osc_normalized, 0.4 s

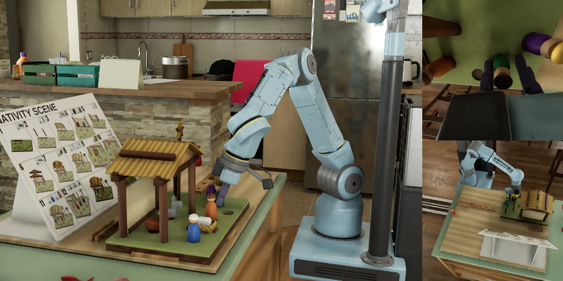R 319 467 52, 33 8 -94, 26 -97 0, 35. Base. Camera -1 1565 446, 29 -93 -21, -95 -30 0

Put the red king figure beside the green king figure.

[-0.003, 0.008, 0.175, 0.000, 0.000, 0.000, 0.01, 0.000, 0.000, 0.000]
